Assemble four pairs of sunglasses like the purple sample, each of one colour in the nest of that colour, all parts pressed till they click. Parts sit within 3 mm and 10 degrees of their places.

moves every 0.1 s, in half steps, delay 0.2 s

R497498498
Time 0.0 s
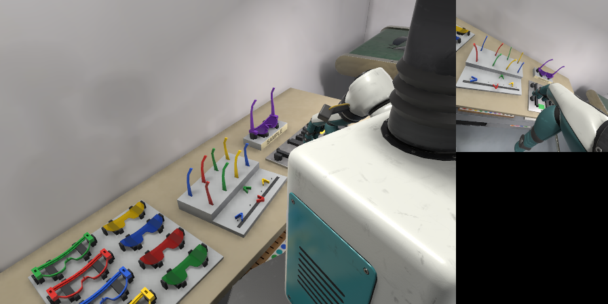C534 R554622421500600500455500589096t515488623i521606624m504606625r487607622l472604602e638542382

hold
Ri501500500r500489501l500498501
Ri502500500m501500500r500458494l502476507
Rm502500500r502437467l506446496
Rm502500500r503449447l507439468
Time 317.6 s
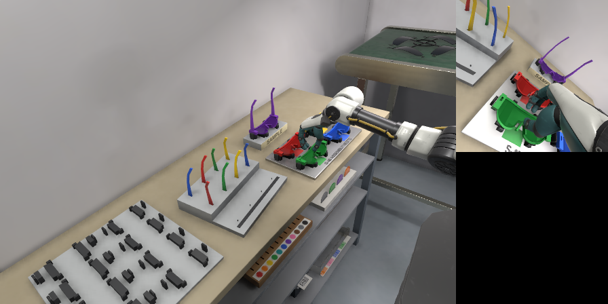C534 R562663485500600500425500567017t515531624i524563626m507563625r490540566l479539560e626618404

R511532497
R513536498
R510538499
Rt497496502
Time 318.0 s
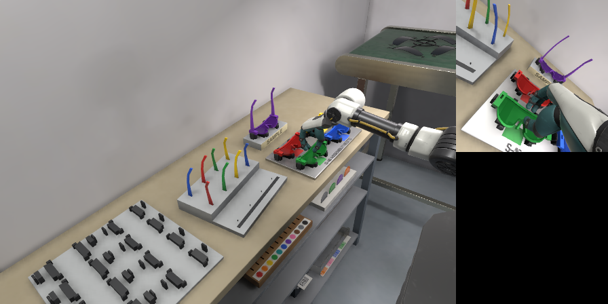C534 R564664485500600501425499567015t517533623i524563626m507563625r490540566l479539560e626618404

Rt496494503
Rt495494503
Rt495493503
Rt494493502
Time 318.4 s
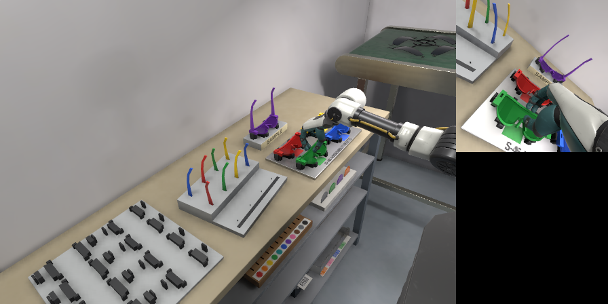C534 R564664486500600501425499567014t518534623i524563626m507563625r490540566l479539560e626618404

R505536496t494493502
R502526497t493492502
R498512496
R495500497t494492501
R498490499t494492501
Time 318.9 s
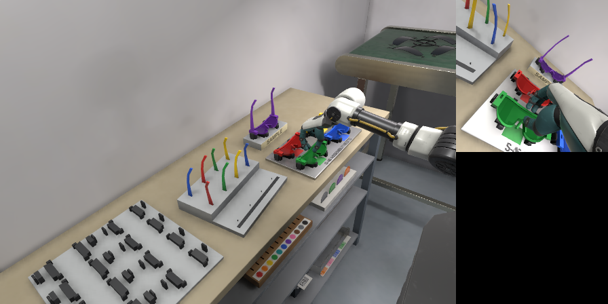C534 R563663486500600500425500567015t517533624i524563626m507563625r490540566l479539560e626618404

R509484508
R515482514t500499500
R511486509t504504499
R504492500t504505499
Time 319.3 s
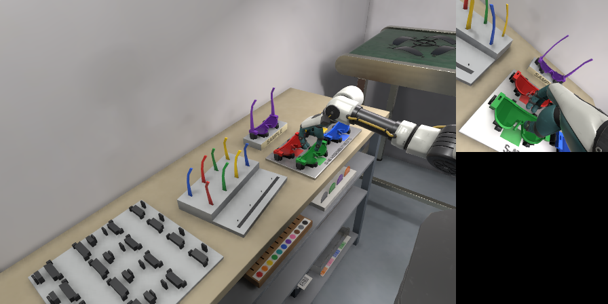C534 R564662487500600499426501567023t510525626i524563626m507563625r490540566l479539560e627617405

Rt503504499
hold
hold
R501488498
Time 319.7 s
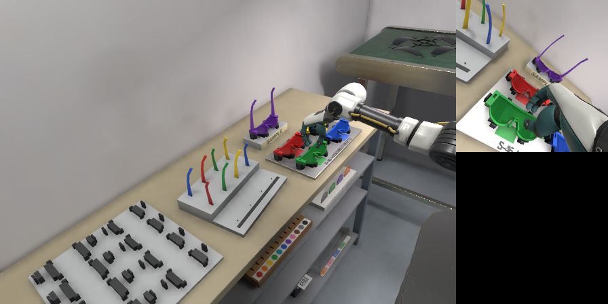C534 R565661488500600500425500567018t514530625i524563626m507563625r490540566l479539560e628616406

R499480497
R499482497
hold
hold
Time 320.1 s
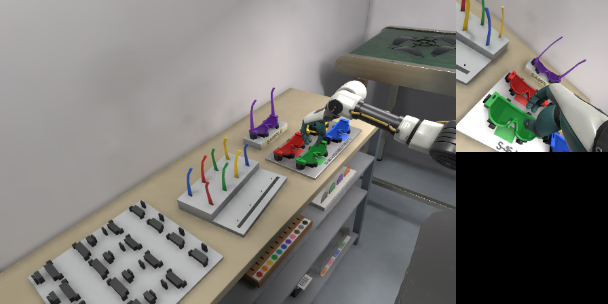C534 R565659488500600500426500567017t515531625i524563626m507563625r490540566l479539560e628616406

hold
Rt500499500i500502500m500499500
Rt500490502i499513503m499492494
Rt500475502i498528502m498482476
Rt501464500i495535499m499483461
Rt501467497i495529496m500489462
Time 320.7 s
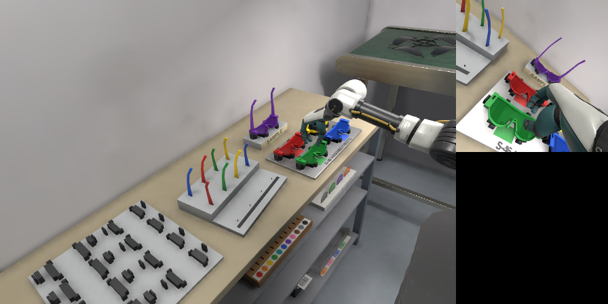C534 R565659488500600500426500567024t514525626i523571628m506558621r490540566l479539560e628616406

Rm501498475
Ri496506498m501500488
Ri497502499m501501494
hold
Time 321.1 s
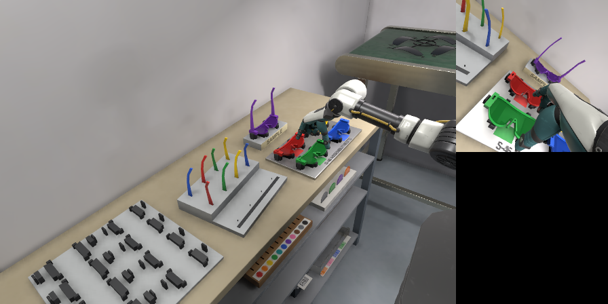C534 R565659488500600500426500567069t515489624i518604624m506543578r490540566l479539560e628616406

R500482496t500516501i499489501m500500499
R500454496500498500500
R498426492500490500500t500514501i500487501
R495406485501476498500t500512500i500487500
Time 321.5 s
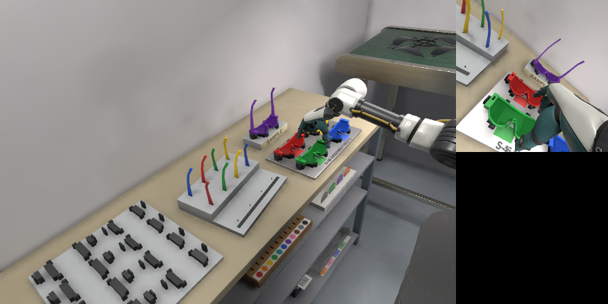C534 R565656488500600500425500567060t516496624i515599625m506544574r490540566l479539560e628615407

R491408476499462497500t500514500i500487500
R486428469499450497500t500513500i500488500
R485450466499444497500t500511500i500488500
R486466464498442496500t500509500i500488500
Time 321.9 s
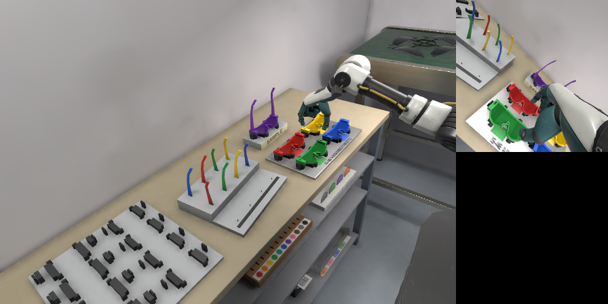C534 R564639485501600500413501549035t515513625i515582625m506543574r490540566l479539560e632609412

R485478463498442496500t500508500i500489500
R485486463499442497500t500502500i500495500
R485492463499442497500t500503500i500497500
R485494463498442496500t500503499i500496499
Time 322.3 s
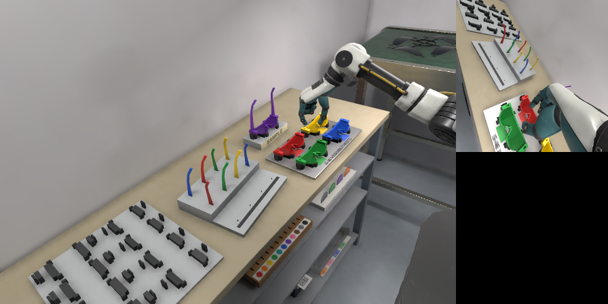C534 R561633478504600501400504508017t515524625i515569626m506543574r490540566l479539560e629604416

R485496466498444496500t500507498i501492498m500500497r500500497l500500498
R487496467499448497500t500502500i500498500m500501500r500501500l500501500
R492496474499462497500t500504499i500497499m500500499r500501499l500500499
Rt499497501i499504501m500500502r500500502l500500501
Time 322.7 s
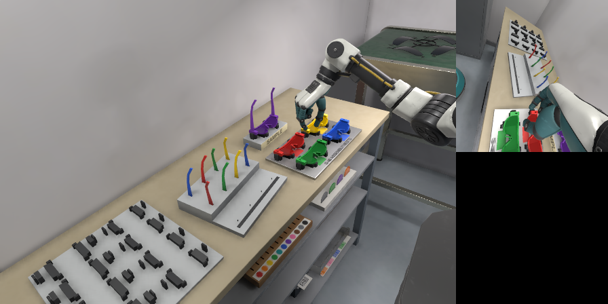C534 R557632470505600502406506466010t515529623i516563624m506543573r490540565l479539559e620604417

R500496496500496500500t499498501
hold
Rt500499500
B500498504
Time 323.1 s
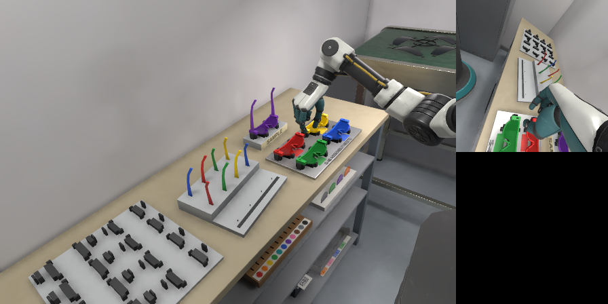C534 R557632468506600503411507454013t515527624i515566625m506543574r490540566l478539559e615603417

B502491514
B505482528
B507473542
B509465554
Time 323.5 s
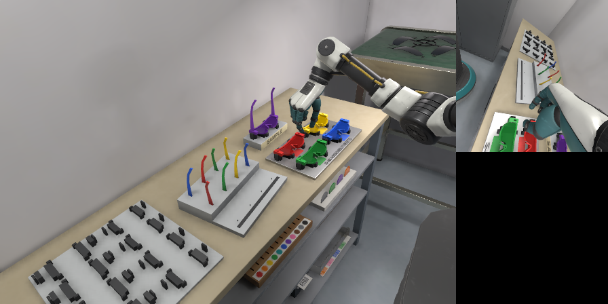C534 R553631469506600504413507452013t515527624i515567625m506543574r490540566l478539559e614603419

B511459562
B512456568
B513454572
B513455571
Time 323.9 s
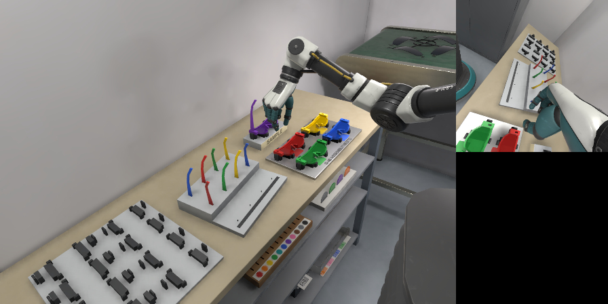C534 R532632476505600504422506438014t515527624i515567625m506543574r490540566l478539559e602603435

B512458566
B511463558
B508470547
B506478535
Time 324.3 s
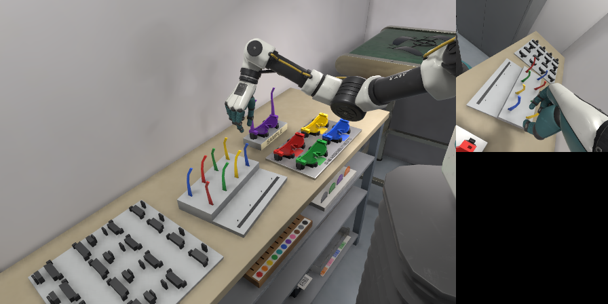C534 R504632478504600505437506423014t515527624i515567625m506543574r490540566l478539559e581603452

B503487520
hold
hold
hold
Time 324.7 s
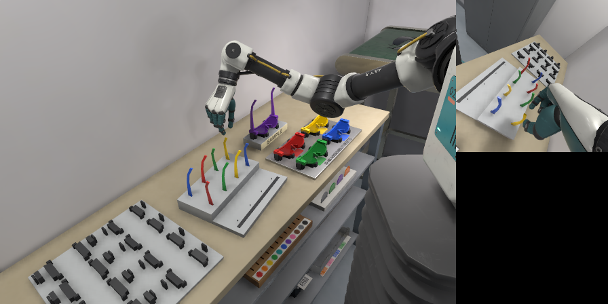C534 R492632477504600505444507417014t515527624i515567625m506543574r490540566l478539559e569603460

hold
hold
hold
hold
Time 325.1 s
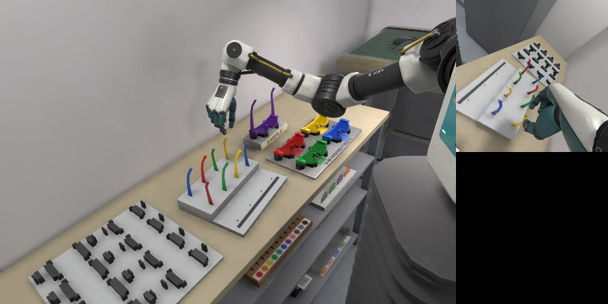C534 R493632476504600506444507417014t515527624i515567625m506543574r490540566l478539559e569603460

hold
hold
hold
R495514497
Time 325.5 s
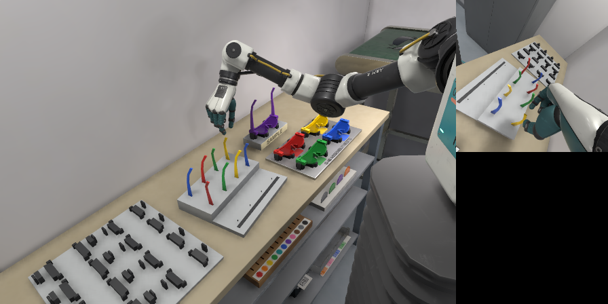C534 R493632477504600505444506418014t515527624i515567625m506543574r490540566l478539559e569603460

R488532500500502500500
R488542500
R495542504
R497542505
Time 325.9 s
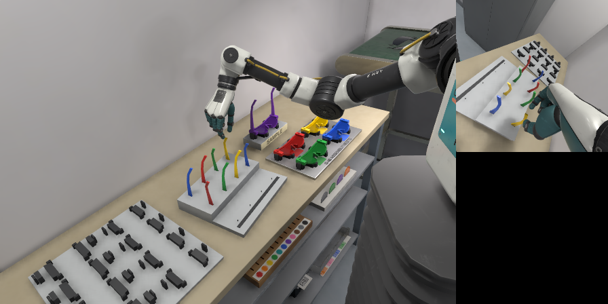C534 R491637477504600505443506418014t515527624i515567625m506543574r490540566l478539559e567604458

R498538508
R495534509
R496530507
R498516503
